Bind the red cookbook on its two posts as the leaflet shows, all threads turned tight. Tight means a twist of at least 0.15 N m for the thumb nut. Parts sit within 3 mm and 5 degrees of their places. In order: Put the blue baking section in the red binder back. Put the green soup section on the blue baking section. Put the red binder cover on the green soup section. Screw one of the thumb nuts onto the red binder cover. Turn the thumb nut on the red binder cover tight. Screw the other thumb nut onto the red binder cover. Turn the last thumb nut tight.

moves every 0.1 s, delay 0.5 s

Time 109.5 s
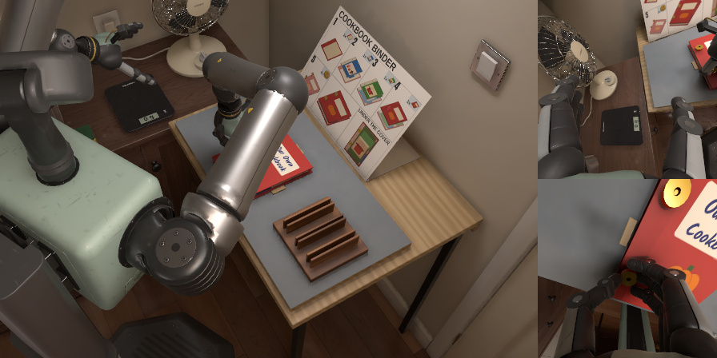C553 R477780491499600500580500440018t500483644i523509644m500519646r477510644e509672432 L421725524560558555535543417126t500576645i523426647m500426647r477426647e409621460

R501499498500552500500t500501500i500502501m500497500
R500499498500551500500t500502499e498499501
R500500498500552500500t500502499m500498499e498498501
R499499499500552500500t500501499i500501500m500498499r500501500e498498501
R500499499500551500500i500501500
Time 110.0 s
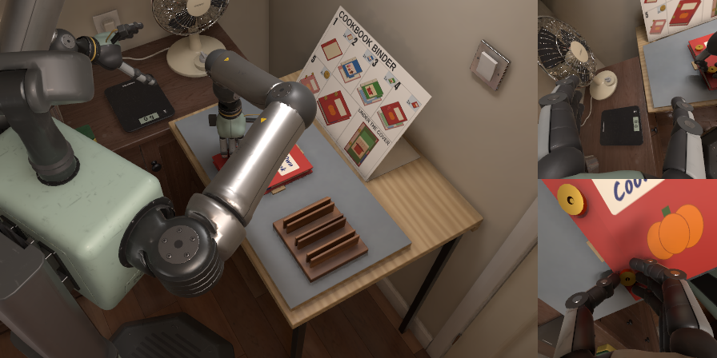C553 R478780491500600500495500400019t500481645i523512645m500518647r477513646e513680432 L421725524560558555535543417126t500576645i523426647m500426647r477426647e409621460

R500499499500551500500t500502499e499503501
R500499499500552500500t500504499i500499500m500497499r500499500e498498501
R500499499500552500500t500506498i500498499m500495499r500498499e498498501
R500499499500552500500t500507498i500497499e498498501
R500499499500551500500t500506498i500498499
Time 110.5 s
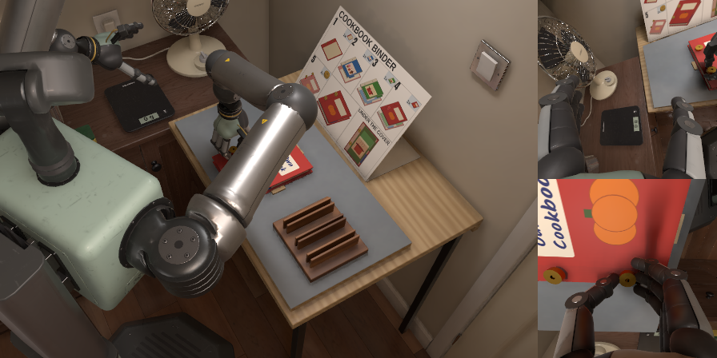C553 R478780491500600500414500450021t500480645i523514646m500518647r477515646e513680432 L422725524560558555535543417126t500576645i523426647m500426647r477426647e409621460

R500499499500551500500e499503501
R500499499500552500500t500504499m500494498e498499501
R500499499500551500500e498499501
R500499499501551500500t500503499i500501500e498499501
R501499499500552500500m500495499e499502501
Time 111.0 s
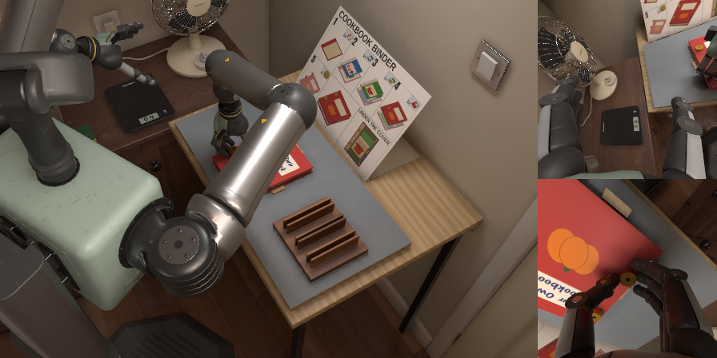C553 R478780491500600500410500543020t500481644i523513646m500519647r477515646e513680432 L421725524560558555535543417126t500576645i523426647m500426647r477426647e409621460

R501499499500552500500r500500501
R501500498500548500500e501510500
R501500498500529500500
R501499498500510500500
hold
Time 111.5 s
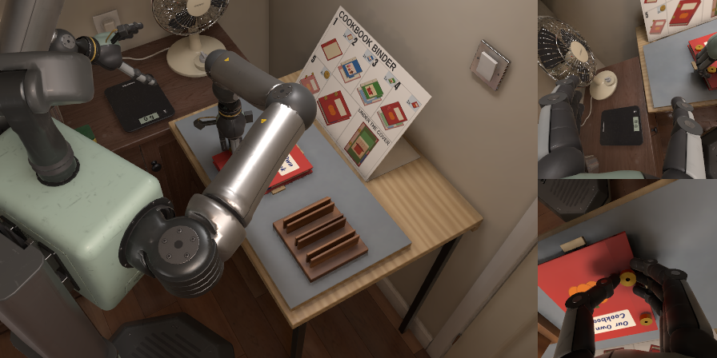C553 R478780491500600500485500599020t500481645i523512645m500519647r477514645e513680432 L421725524560558555535543417126t500576645i523426647m500426647r477426647e409621460

Rm500496499
Rt500502500m500497499
R501499498500498499500t500501500m500499500
R501499498500496500500t500499500m500501500
R500499499500491500500i500501500r500501500
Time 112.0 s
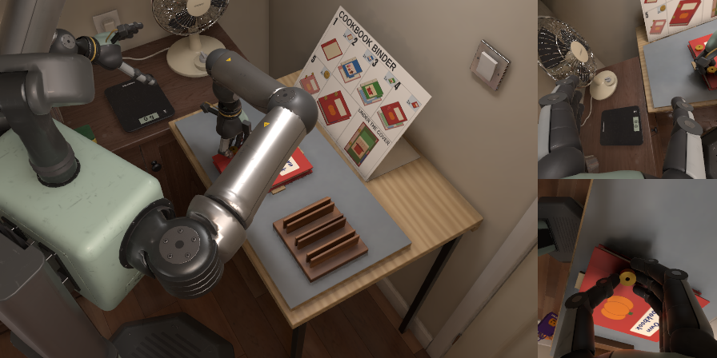C553 R478780491500600500549500587020t500481645i523513645m500519647r477514646e513683431 L421725524560558555535543417126t500576645i523426647m500426647r477426647e409621459

R500499499500484500500t500499500i500502500m500501500r500502500
R499499499501468500500t500499500m500501500
R499499498501453500500t500497500i500504500m500503500r500504500
R500499498500447500500t500496500m500504500r500504500e494486502
R500499499500445500500t500497500i500504500m500503500
R499499499500444500500t500499500i500504501m500501500r500504500
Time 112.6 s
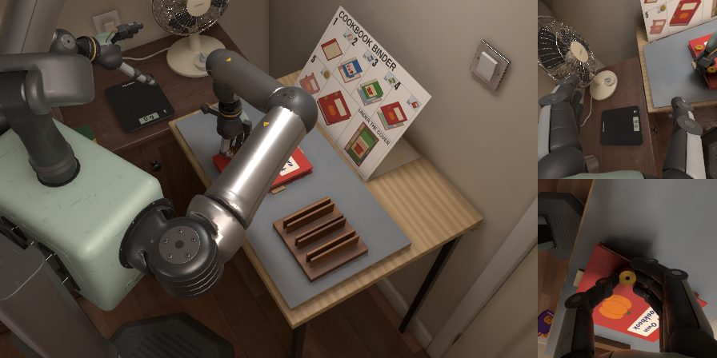C553 R478780491500600500543500590022t500480645i523513645m500520647r477514646e513682432 L422725524560558555535543417126t500576645i523426647m500426647r477426647e409621460

R499499499500445500500i500504501e491485502
R500499499500445500500m500499499r500503500
R500499498500445500500i500502500
R500499499500445500500i500502500e488485502
R500499499500445500500
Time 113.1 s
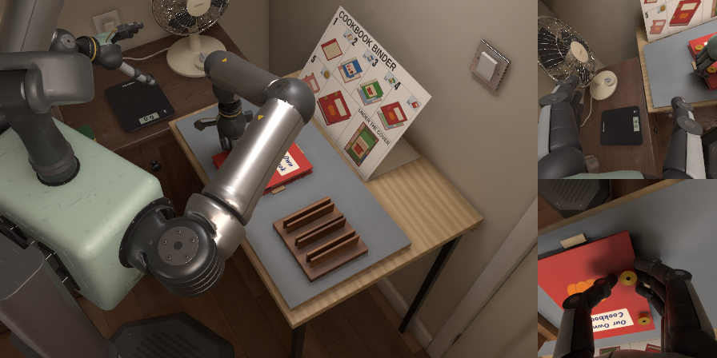C553 R478780491500600500461500592029t500476645i523518645m500523647r477519646e511676432 L422725524560558555535543417126t500576645i523426647m500426647r477426647e409621460

R500499499500445500500e494494501
R500499499500445500500e500501500
R501499499500445500500e501502500
R501499499500444500500e499499500
R500499498500445500500e499501501
